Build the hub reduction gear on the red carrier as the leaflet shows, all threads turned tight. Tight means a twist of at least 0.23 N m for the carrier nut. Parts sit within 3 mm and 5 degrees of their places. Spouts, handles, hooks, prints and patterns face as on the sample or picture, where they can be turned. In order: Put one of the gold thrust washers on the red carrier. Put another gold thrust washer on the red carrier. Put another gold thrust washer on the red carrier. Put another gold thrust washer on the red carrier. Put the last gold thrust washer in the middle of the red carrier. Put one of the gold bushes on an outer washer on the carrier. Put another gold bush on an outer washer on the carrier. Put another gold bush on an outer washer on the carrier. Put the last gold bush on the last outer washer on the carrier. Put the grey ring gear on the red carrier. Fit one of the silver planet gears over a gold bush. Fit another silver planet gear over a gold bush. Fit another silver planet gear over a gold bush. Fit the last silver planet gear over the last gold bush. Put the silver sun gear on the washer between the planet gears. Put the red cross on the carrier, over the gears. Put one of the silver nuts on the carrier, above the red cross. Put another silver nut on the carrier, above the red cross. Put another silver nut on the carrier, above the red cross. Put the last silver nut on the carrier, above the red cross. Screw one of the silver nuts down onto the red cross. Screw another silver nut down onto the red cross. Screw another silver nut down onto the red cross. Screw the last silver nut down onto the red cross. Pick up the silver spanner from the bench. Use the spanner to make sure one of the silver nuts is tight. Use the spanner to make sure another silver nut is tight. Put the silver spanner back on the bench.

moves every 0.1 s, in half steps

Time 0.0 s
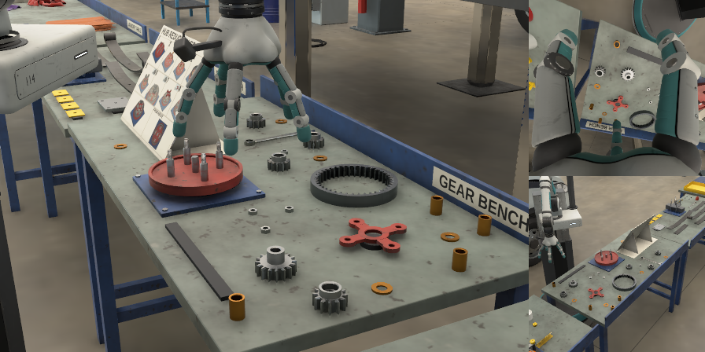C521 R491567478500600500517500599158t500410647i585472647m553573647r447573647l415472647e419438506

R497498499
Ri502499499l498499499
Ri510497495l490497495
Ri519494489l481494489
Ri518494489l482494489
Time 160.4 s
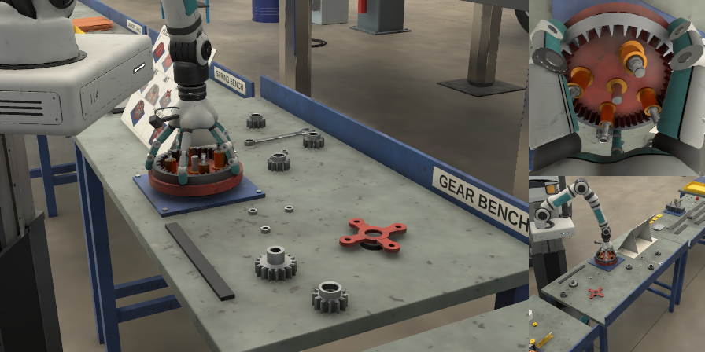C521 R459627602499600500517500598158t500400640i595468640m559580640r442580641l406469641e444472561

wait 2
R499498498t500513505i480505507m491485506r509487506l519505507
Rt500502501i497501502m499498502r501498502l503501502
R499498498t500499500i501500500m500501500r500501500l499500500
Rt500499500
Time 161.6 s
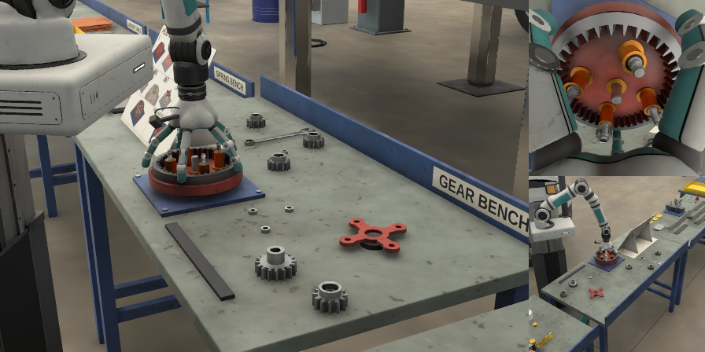C521 R459627602500600500517500598158t500391633i604466634m564588634r436587635l397466634e444472561

Ri502500499l498500499
Rt500500501
R501496497
R501486497
R507472501
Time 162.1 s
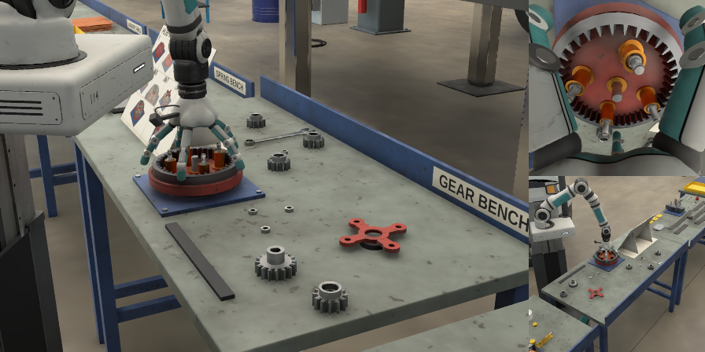C521 R460626602500600500517500598158t500389633i605466633m565589633r435589633l395466633e444471561

R520452507
R536438516
R552436524
R560444526
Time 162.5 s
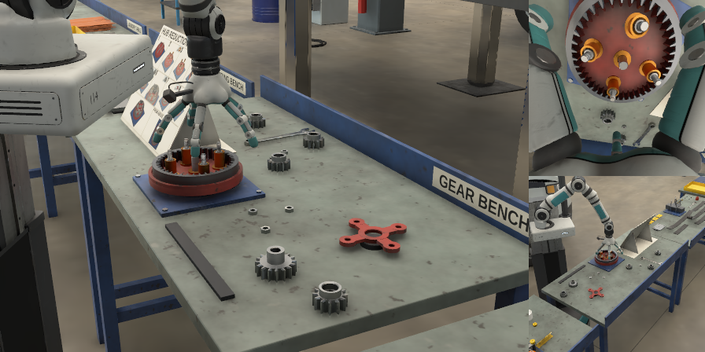C521 R469613606500600500517500599158t500389633i605466633m565589633r435589633l395466633e445465556

R555454525
R543468520
R527480512
R516488505
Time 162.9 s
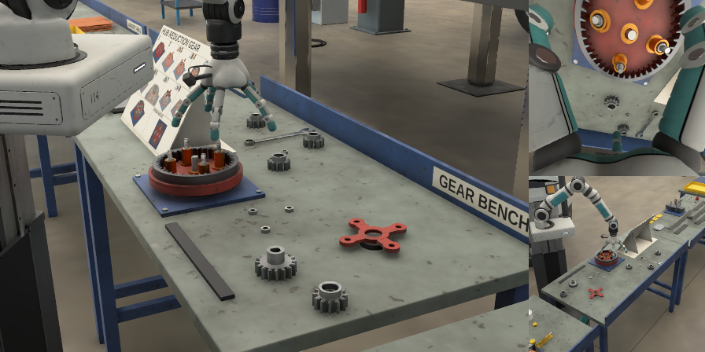C521 R477607610499600500517500598158t500389633i605466633m565589633r435589633l395466633e448464553

hold
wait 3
R499498498
Rt500502502i498500502m499499502r501499502l502501502
Rt500508506i493502506m495494506r505494506l507502506
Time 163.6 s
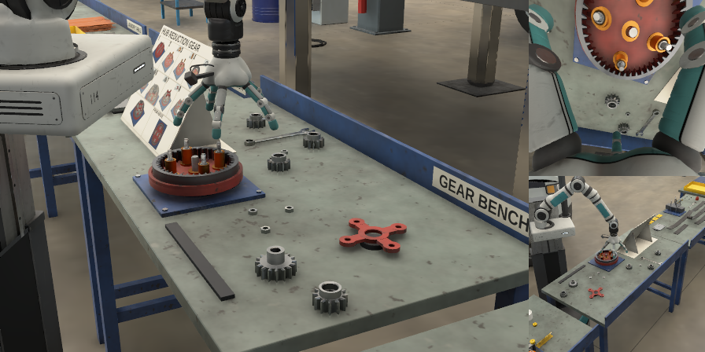C521 R478607610500600500517500598158t500389633i605466633m565589633r435589633l395466634e449464553

Rt500515510i486504510m491488510r509488510l514504510
Rt500518511i483505511m489485511r511485511l517505511
Rt500514508i486504508m491488508l514505508
Rm495493505r505493505
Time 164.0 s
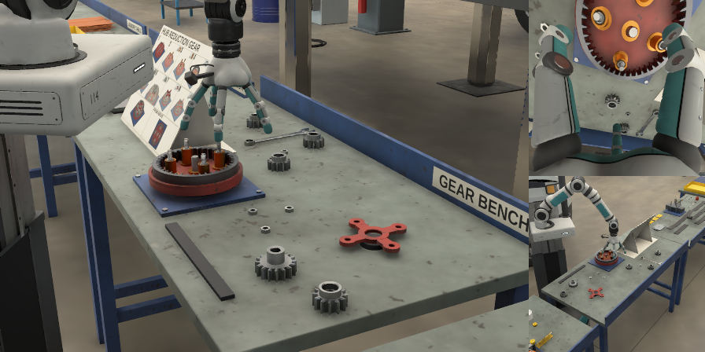C521 R478607610500600500517500598158t500407645i589471644m555576644r445576644l411471645e449464553

hold
hold
R503500501i497501501m499498501r501498501l502501501
R507504505t500504500i494502500m497496500r503496500l506502500
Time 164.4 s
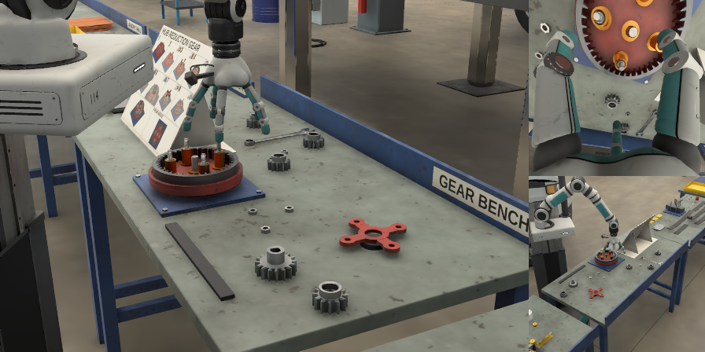C521 R478607611500600500517500598158t500411646i586472646m553573647r447573647l414472646e449465553

R514508508t500507500i492503500m495493500r505493500l509503500
R519510514t500510500i490503500m494492500r506492500l510503500
R528514521t500510500i490503500m494491500r506492500l510503500
R534520525502502499500t500508500i490504500m494491500r506492500l510503500
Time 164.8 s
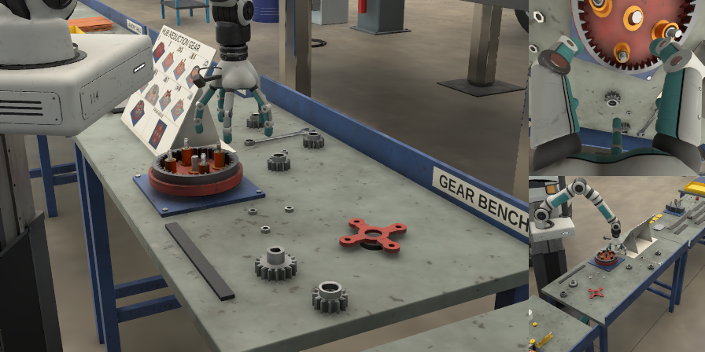C521 R482610614499600500517500599142t500421647i574476647m546564647r454564647l426476647e451469555

R539522529t500507500i490504500m494491500r506491500l511503500
R541522530t500506500i489504500m493491500r506491500l511503500
R540524531499502498500t500506500i489503500m493491500r506491500l511503500
R540524531t500507500i489503500m493491500r507491500l511504500
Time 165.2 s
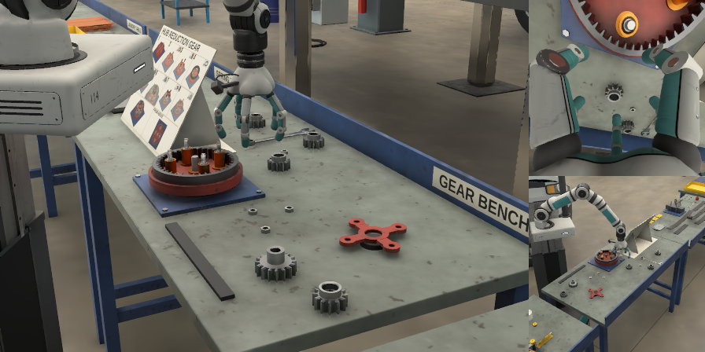C521 R491615621500600500519500598119t500430647i562480646m539553647r461553647l439480647e456478559

R539526529t500508500i489503500m493491500r507491500l511504500
R538526527t500508500i489504500m493491500r507491500l511504500
R534526525t500509500i489504500m493491500r507491500l511504500
R529524523502502499500t500509500i489504500m493491500r507491500l511504500
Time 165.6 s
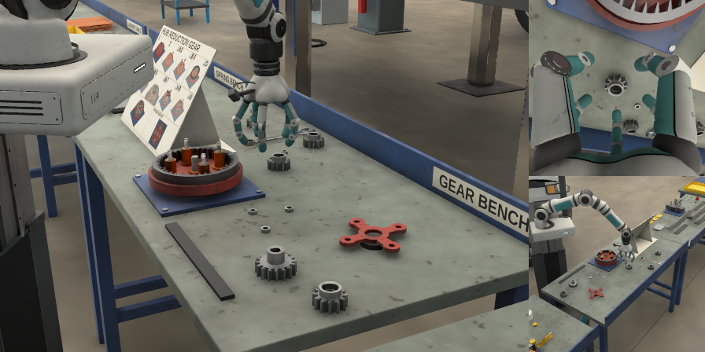C521 R500621627500600500519500598095t500439647i549484647m531542647r469543647l451484647e460489562

R521522518t500509500i489504500m493490500r507491500l511504500
R517520514t500509500i490503500m493491500r507490500l510503500
R511518508t500510500i495501500m497495500r503495500l505501500
R506516503t500511500i496501500m498496500r503495500l504501500
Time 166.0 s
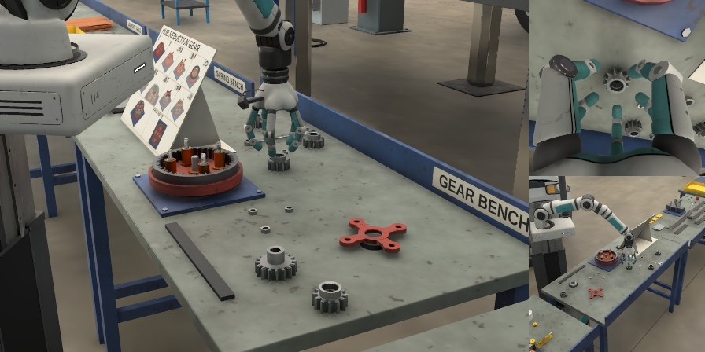C521 R504626630500600500520500598070t500451647i538488647m523532647r476533647l463488647e462497564

R503510501t500511500
R503504501t500503499i494502498m496494498r505494498l506502498
Rt500508497i485505495m491487495r509487495l514505495
R498500496t500502500i501500500m500501500r500501500l499500500
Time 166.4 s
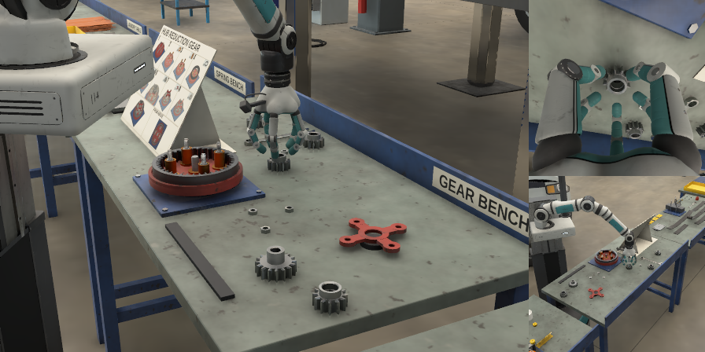C521 R505628631500600500520500598058t500459646i534489646m521529646r479529646l466489646e463499564

Rt500504500i498501500m498498500r501498500l502501500
Rt500500502i508498503m505507503r495507503l492497503
Rt500500501m503504501r497504501
hold
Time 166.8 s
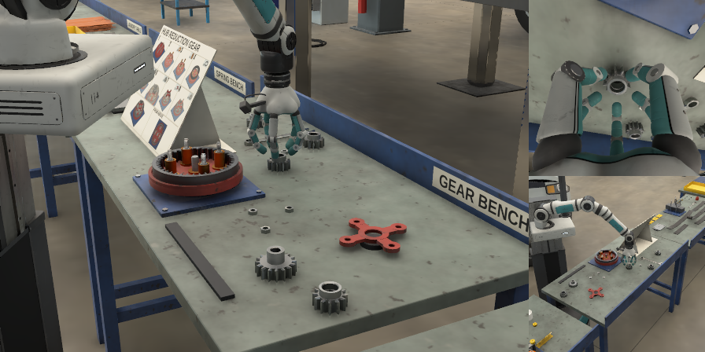C521 R505628631500600500520500598056t500463647i534489646m521529647r479529647l466489646e463499564

hold
R496496497
hold
hold
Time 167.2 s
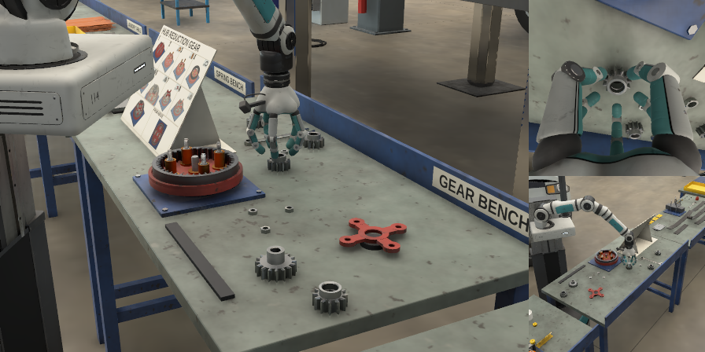C521 R504628631500600500520500598059t500463647i536489647m522530647r478530647l464488647e463499564

hold
R500514500t500504500i496501500m498497500r502497500l504501500
R501528502t500507500i493502500m496494500r504494500l507502500
R500522500t500510500i490503500m494492500r506492500l510503500
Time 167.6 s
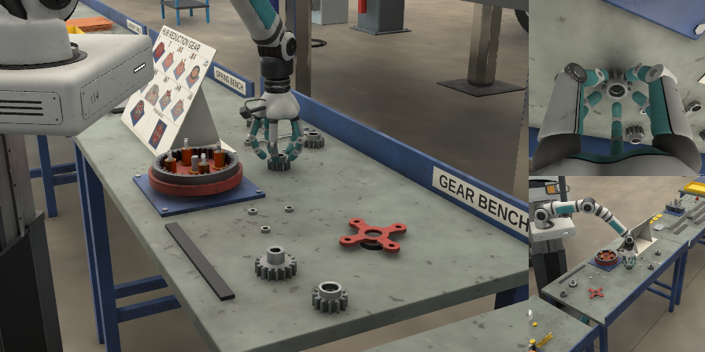C521 R505632631500600500520500598050t500468647i531490647m520527647r480527647l468490647e463502565

R500504500500500500500t500511500i489503500m493491500r507491500l511504500
Rt500502499i497501499m499498499r502498499l503501499
Rt500506497i491503496m495493496r506493496l509503496
Rt500503500i497501500m499498500r501498500l503501500
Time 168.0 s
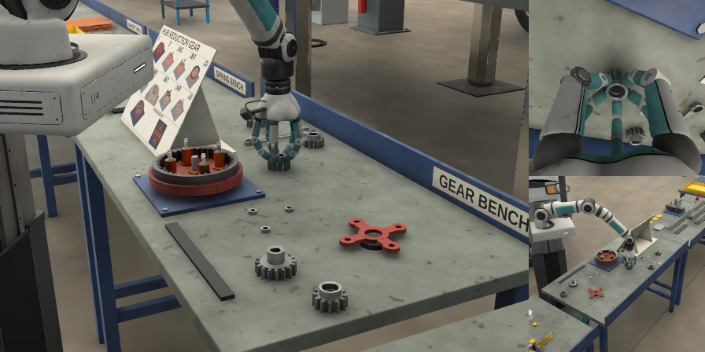C521 R505632631500600500520500598034t500475645i523493645m515520645r486520645l477492645e463503565

Rt500503501i497501501m498498501r501498501l503501501
Rt500498501i501500501m501501501r499500501l500500501
Rt500503497i492502495m496494496r505494496l508503495
R496490497t500509494i485505491m491488492r509488492l514505491
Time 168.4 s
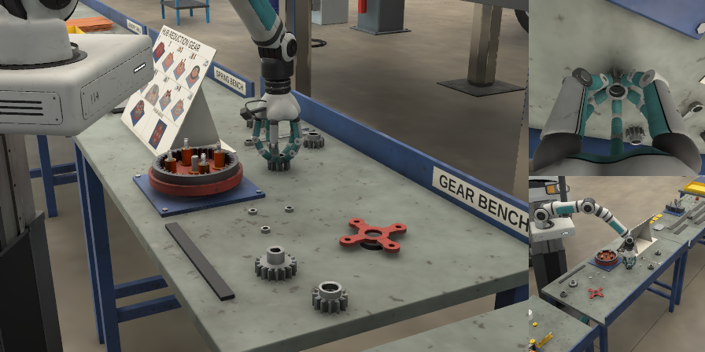C521 R505632631500600500520500598031t500476645i522493646m514519645r486519646l478493646e463503565

R495474496t500512494i483505490m490487491r510486490l517506490
R489448492t500510495
R481430486500498500500r509487492
R465422474500496500500i485506492
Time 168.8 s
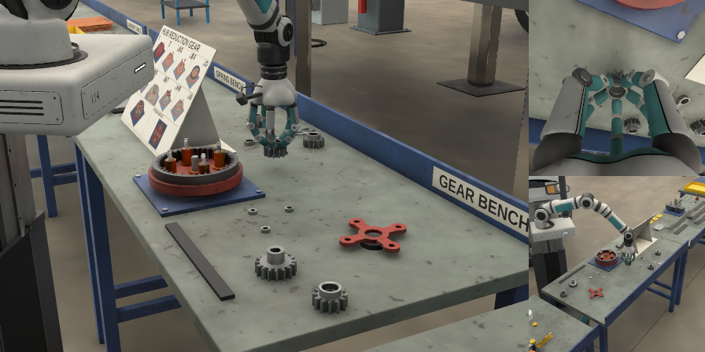C521 R502621629500600500519500598029t500478645i521493645m514518645r486519645l479493645e462494563

R449424462500496500500
R433432452500494500500
R423442447498494501500
R419450440498494501500
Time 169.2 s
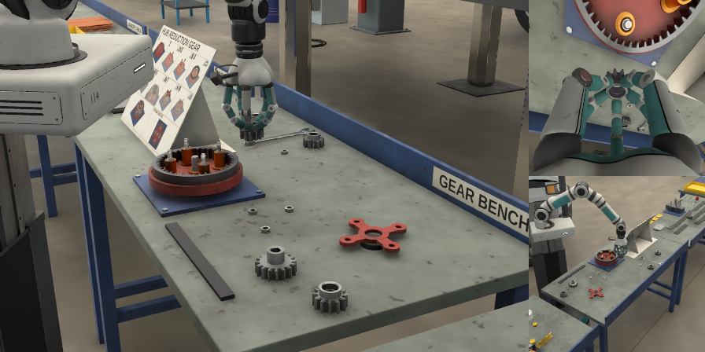C521 R488608619500600500515500599029t500478645i521493645m514518645r486519645l479493645e454474557

R419456440
R427470446498496501500
R439484456
R461498471
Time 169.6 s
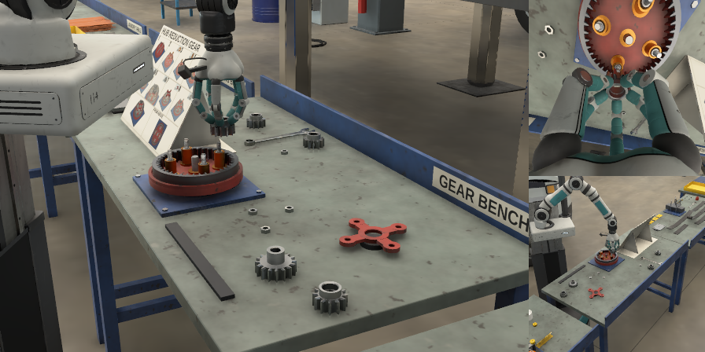C521 R474603609501600500513500599029t500478645i521493645m514518645r486519645l479493645e446461551

R480506484
R493506492
hold
R501498497
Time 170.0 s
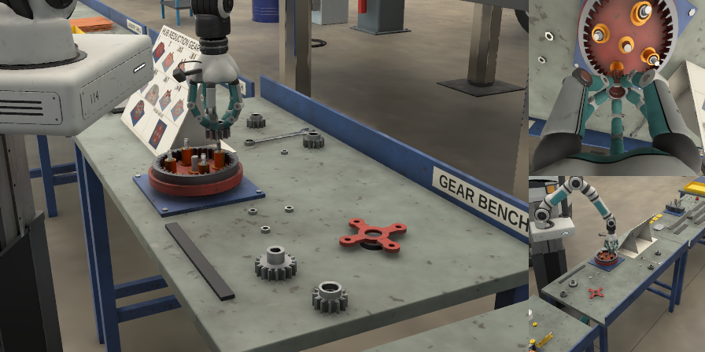C521 R472605608500600499513500599029t500478645i521493645m514518645r486519645l479493645e445461551

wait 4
R500498500
hold
hold
hold
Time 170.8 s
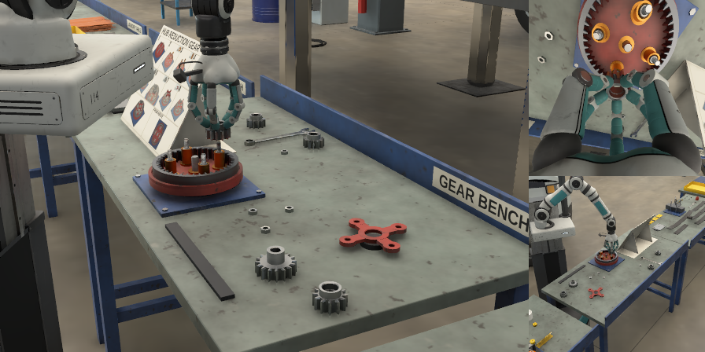C521 R472605608500600499513501599029t500478645i521493645m514518645r486519645l479493645e445461552

R501502497502500499500
R501510497t500509496m489489493
R501522497
R499530498
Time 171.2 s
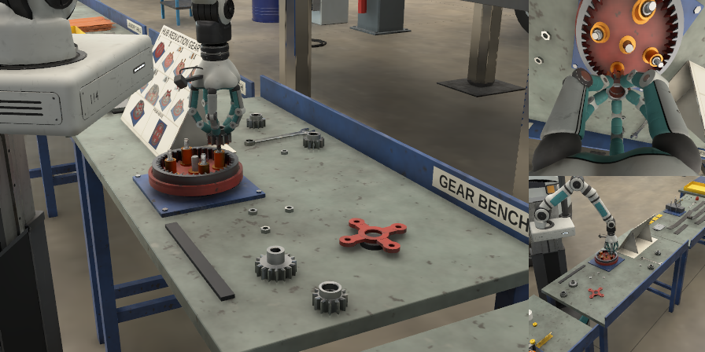C521 R472609608500600500513500599029t500478645i521493645m513518645r486519645l479493645e446463553

R499536498
R499536498
R498536496
R499532498m490488492r510488492
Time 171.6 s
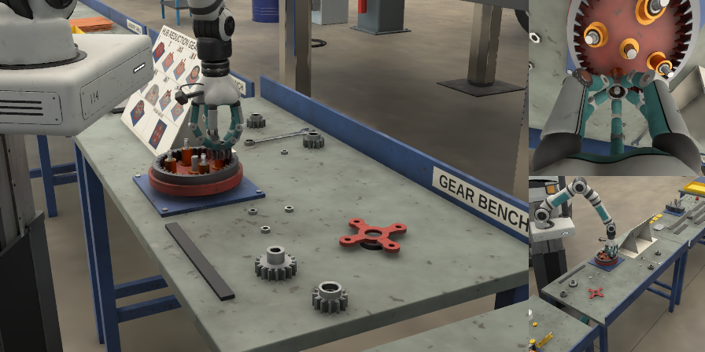C521 R472617608500600500513500599029t500478645i521493645m513519645r486519645l479493645e448468556

R499524498
R499518498
R499512498
R499506498
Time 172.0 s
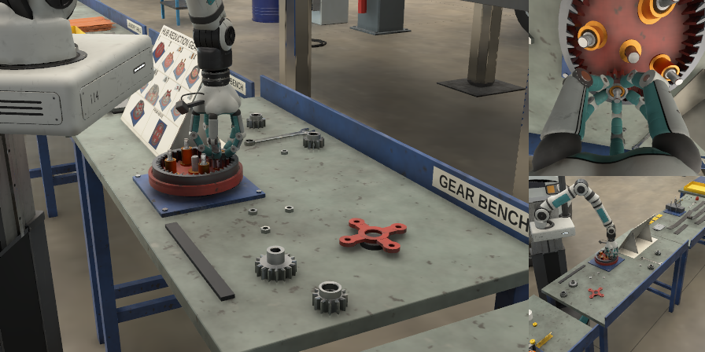C521 R472621608500600500513500599029t500478645i521493645m513518645r486519645l479493645e449472559

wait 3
R499498498t500504498i492503496m495494496r505494496l508503496
Rt500500501i499500500m500499500r500499500l501500500
Rt500499500i501500500m500501500r500501500l499500500
Rm500501500
Rt500499499i501500499r500501499l500500499
Rm501501500r499501500l499500500
Rt500495500i505498500m503504500r497504500l495498500
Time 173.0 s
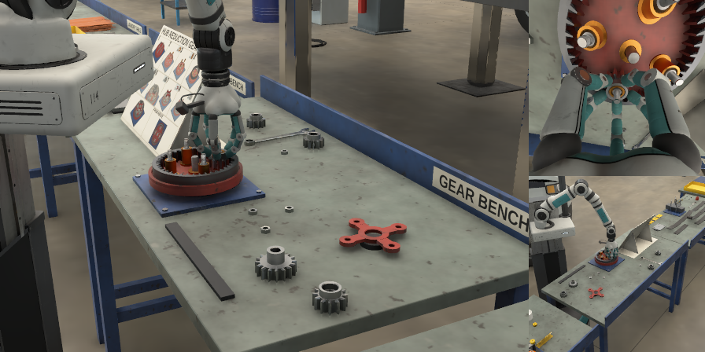C521 R472621608500600500513500599034t500475645i523493645m515520645r485521645l477492645e449472559

Rt500490501i510497501m506509501r494508501l489497501
Rt500489501i511496501m506509501r494508501l489497501
Rt500492501i508497501m505507501
Rr497503501
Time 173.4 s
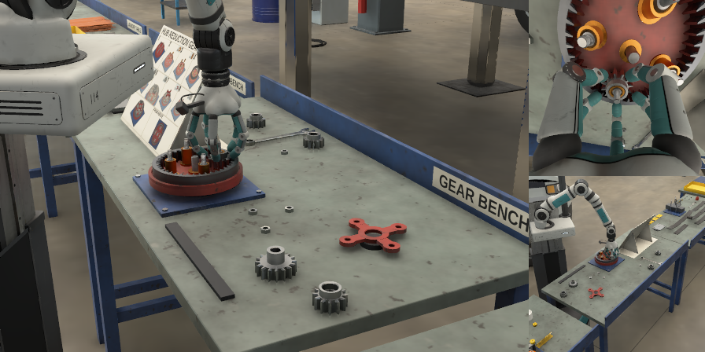C521 R472621608500600500513500599053t500466646i532490646m520528646r480528646l467489646e449472559

hold
R501492497t500499500r499501500
R500480496i501500500
R501460493r500501500
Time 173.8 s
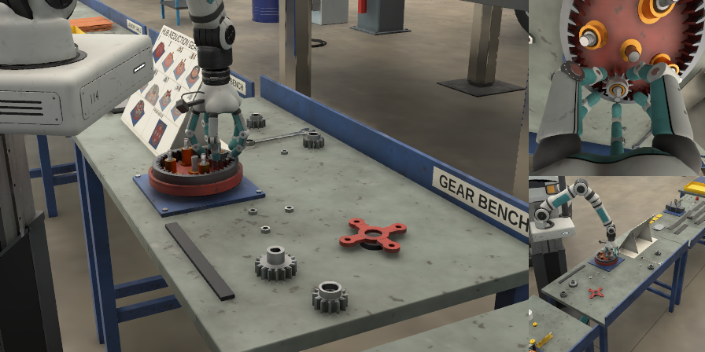C521 R472620608500600500513500599058t500463646i535489646m522530646r478530646l465489647e449471558

R503440485
R510434472
R515444460
R520460446
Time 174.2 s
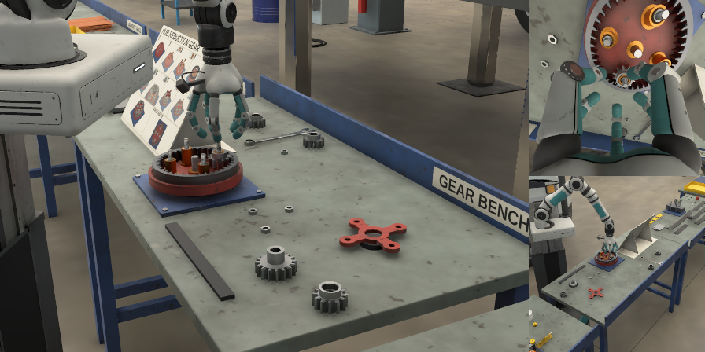C521 R474609604501600500513499599058t500463646i535489646m522530646r478530647l465489647e447461550

R527476433
R532492421
R534504413
R537512405
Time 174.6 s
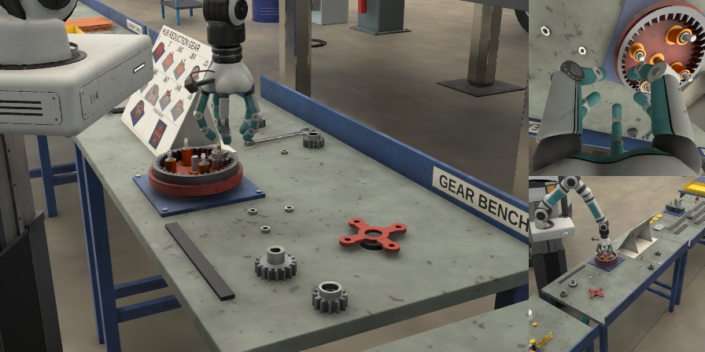C521 R481605586500600500513500599059t500463646i535489646m522530646r478530647l465489647e451455542

R537514402500500500500
R537516402
R537516402500498500500
R539516401
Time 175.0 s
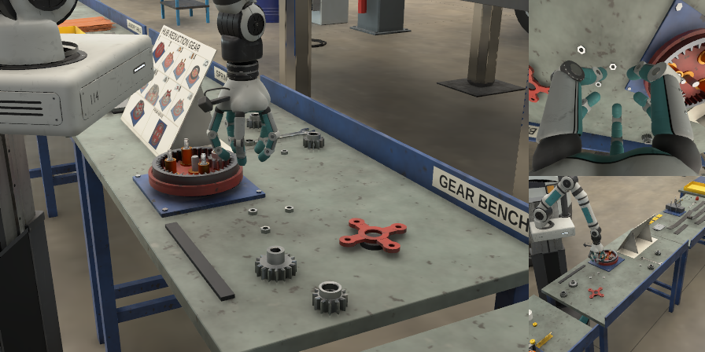C521 R489609565500600501512499599059t500463646i535489646m522530646r478530647l465489647e459454534

R539516401
R537516402
R537516402
R536516400
